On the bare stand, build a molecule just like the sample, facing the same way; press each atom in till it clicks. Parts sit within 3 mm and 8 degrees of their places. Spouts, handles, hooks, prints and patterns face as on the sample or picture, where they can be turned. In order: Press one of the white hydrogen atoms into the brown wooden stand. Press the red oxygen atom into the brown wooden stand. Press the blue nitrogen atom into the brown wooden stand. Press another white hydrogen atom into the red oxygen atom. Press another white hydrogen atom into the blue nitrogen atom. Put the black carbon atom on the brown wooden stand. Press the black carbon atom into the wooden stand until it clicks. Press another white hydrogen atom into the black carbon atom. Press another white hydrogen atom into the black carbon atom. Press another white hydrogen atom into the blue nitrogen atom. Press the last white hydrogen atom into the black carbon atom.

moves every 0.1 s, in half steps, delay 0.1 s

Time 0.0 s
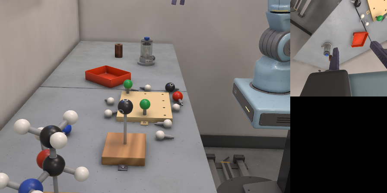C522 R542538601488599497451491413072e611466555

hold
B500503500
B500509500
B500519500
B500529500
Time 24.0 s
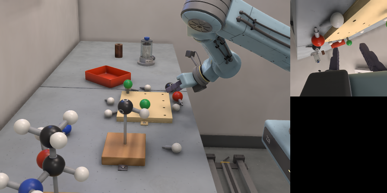C522 R536604525432559544436482426049e534528451

R555532555504504509500e484556606
R538524542504502507500
R519518528
R506510514
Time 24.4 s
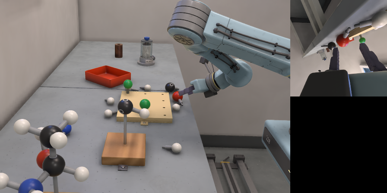C522 R546610536430553547436480426049e532537469

hold
hold
hold
hold
R491504504
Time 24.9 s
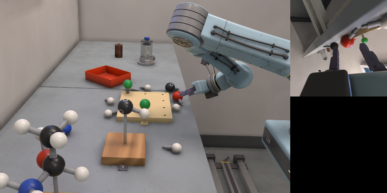C522 R547611537429553547436480426049e532538470

R481510509
R473516513
R472518517
R477516514
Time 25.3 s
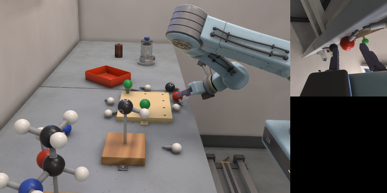C522 R542613540429553547436480426049e531540468

R482512511
R488508507
R491504504
R496502499
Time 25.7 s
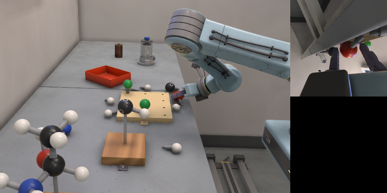C522 R539616542429553547436480426049e530542468

hold
R499500498
R498500499500502500460
R500500500500502500460
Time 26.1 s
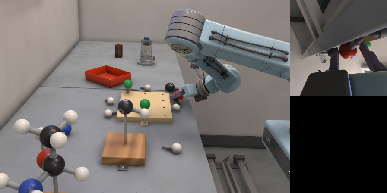C522 R538616542429553547436480426049e530542467

R500500500499500502460
hold
hold
R500500500501500498460
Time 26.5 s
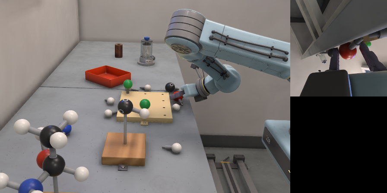C522 R538616542429553547436480426042e530542468

R500500500501500498461
R500500500500500500500
hold
hold
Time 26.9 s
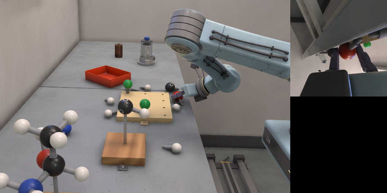C522 R538616542429553547436480426038e530541468

R498488491502500494500e500490477
R495474482501498488500e504470457
R482464468502498480500
R470458460501498473500
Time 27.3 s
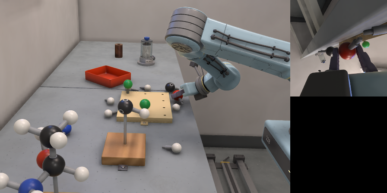C522 R537612539432557547435484426038e531536459

R460454451501496467500
R457452446502496463500
R456454444503498461500
R456458444502498463500e549440408
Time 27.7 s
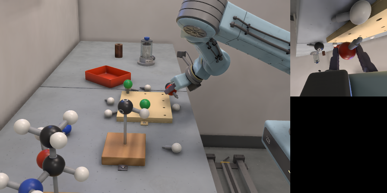C522 R529603528447572546435501424038e539520436

R459464448504498466500e549444437
R459468448503496468500e550440456
R464474452502498471500
R468482460501498475500
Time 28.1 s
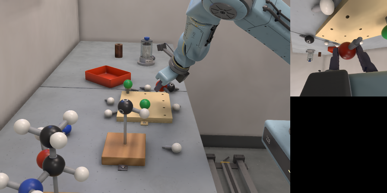C522 R520595517465582546439518422038e549508425

R467484461502498478500e512508460
R468486460502498478500e491556429
R464490446502498471500e482592411
R459490440502498465500e483592422
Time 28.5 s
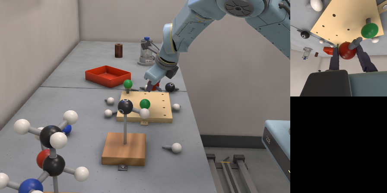C522 R512592508479586546445529422038e549517412

R456490435502498463500
R454492435504498464500
R453494432504498464500
R451492432502498463500
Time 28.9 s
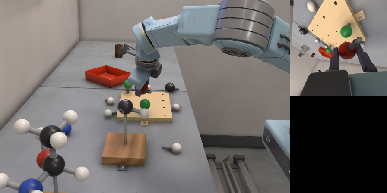C522 R502590493502588547456543421038e547531403

R452490434500498463500
R451490434502498463500
R451490434502496463500
R452490434502496465500
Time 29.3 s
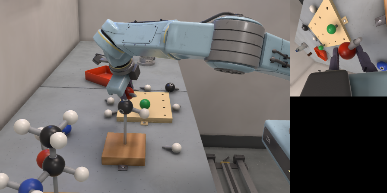C522 R491587479525584549471555421038e543538406

R455490439501498467500
R461494447500498471500
R476498462500498479500
R488504476499500487500
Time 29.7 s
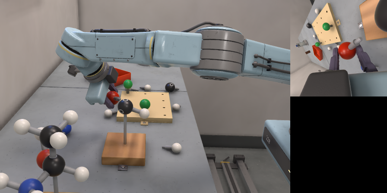C522 R482585466542575550487560421038e537543414

R497504489500500494500
hold
hold
R508506500
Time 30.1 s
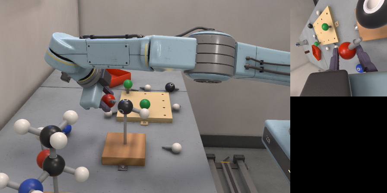C522 R481586464545574551489561421038e536544416

R516514501
R521516500e510492480
R519514499
R514506496
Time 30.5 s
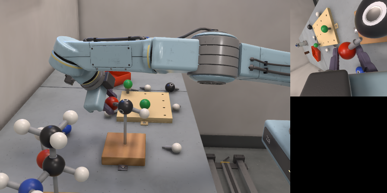C522 R484589464545574550489561421038e538543411

R509500492
R505496491
R505496489
R507496490
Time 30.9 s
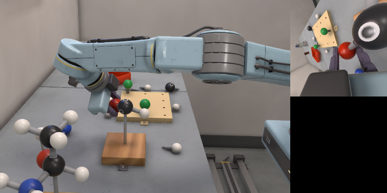C522 R486589463545574550489561421038e540542409

R507496492
R505496491
R506496487
R508494486499500498500
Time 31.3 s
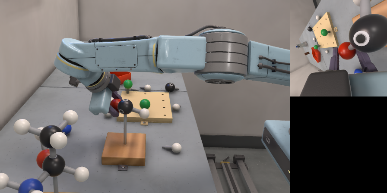C522 R487588462545573551489561422038e540542408

R509494482
R510492480
hold
R507496490
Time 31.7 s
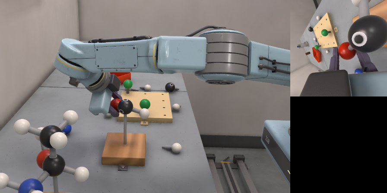C522 R487588461545573551488562422038e541542407

R503500497
R500500500
R499502502
hold
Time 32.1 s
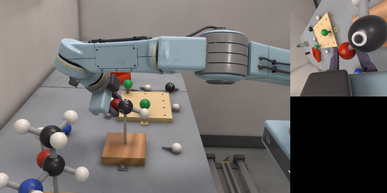C522 R487588461545573551490561422038e540542408

hold
R499502502498500499511
hold
R501502502
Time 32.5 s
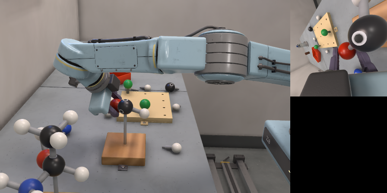C522 R487588462545573551490561422044e540542408

hold
R500498500
R498494501
R494490500498498501500
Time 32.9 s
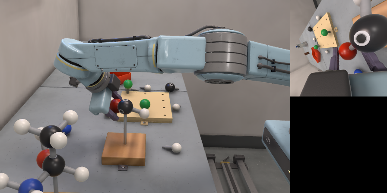C522 R487588462546573550490561421049e540542409

R488486499495492503500
R480488498493484504500
R471496500488478507500
R465506505483472508500
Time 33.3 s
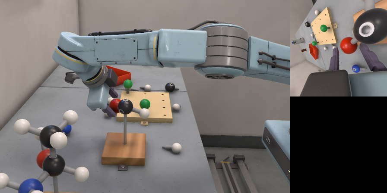C522 R482586462538578550496556417049e540539410

R462514508481468509500
R464518508483468510500
R464520508483468510500
R466520509481466509500
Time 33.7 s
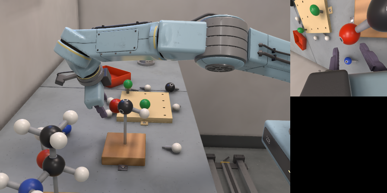C522 R475590464521586547514545412049e540536412

R466520511480466511500
R464520510480466511500
R464520508481468509500
R466518511481468509500
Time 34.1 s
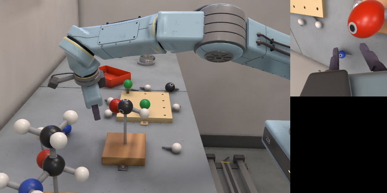C522 R467594466504593537533534412049e540531417

R465518513481466509500
R465516513483466510500
R465516513483468510500
R465514513481468509500
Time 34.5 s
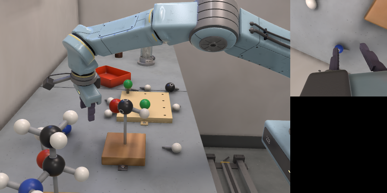C522 R459598469489597524552526419049e538528426

R463512514480466511500
R462512510480468511500
R462514508481468509500
R462514508481468509500
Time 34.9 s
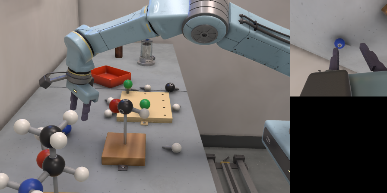C522 R451601471479598506569519431049e535528440

R465514506483470508500
R470514504486476506500
R479516502490482505500
R490512499493490504500
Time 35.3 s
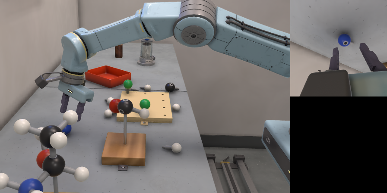C522 R445604472474596492580517443049e532533450

hold
hold
hold
hold
R496512501
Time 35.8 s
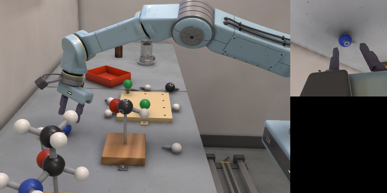C522 R444605472473596490581516444049e532533451

R492524500
R488534499
R488534497
R490532497
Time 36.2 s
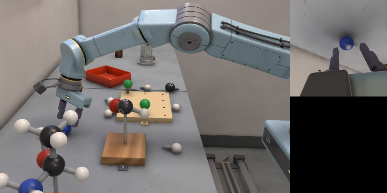C522 R443609472474596490581516444049e530537452

R492526498
R497516497
R499512498
R501506498
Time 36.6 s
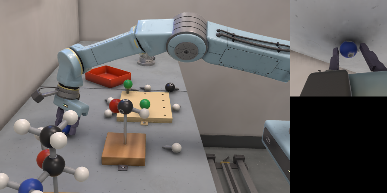C522 R441615471474596490581516444049e529543453

hold
hold
hold
R500500500500500500460
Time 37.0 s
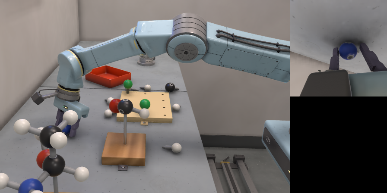C522 R441615471473596490581516444049e529543453

R500498500500500500460
R500500500500500500460
R500500500500500500460
hold
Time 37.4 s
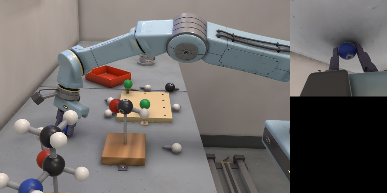C522 R441615471473596490581516444038e529543453

hold
hold
hold
R506486500505496497500
R513472499508490494500
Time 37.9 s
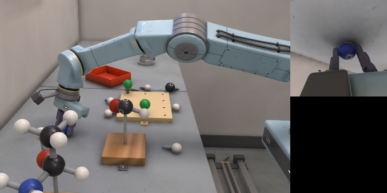C522 R442614471474596491582516445038e529542452

R516460494513484491500
R517460490518480489500
R519452485520476487500
R521450483521474483500
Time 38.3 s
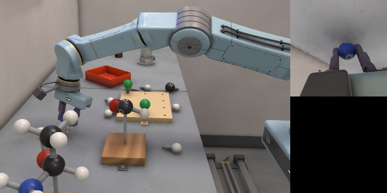C522 R446605469483598499590515459038e531537448

R520450481523474484500
R520450481523474484500
R521448479523474484500
R520450481523474484500
